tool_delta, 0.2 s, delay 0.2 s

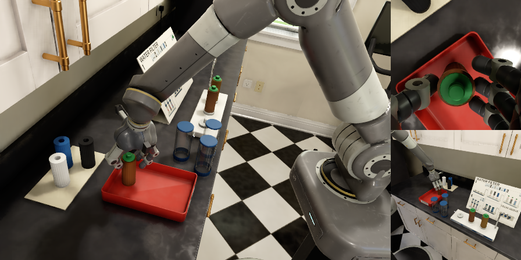R -116 627 643, -17 96 20, 77 0 63, 42, tips 0 -33 176, 30 28 178, 0 32 179, -30 30 178. Camera 1640, 8 60 79, 99 -14 0

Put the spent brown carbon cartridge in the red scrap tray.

R500500499500500500515t500492499i500510500m500507499r500508500
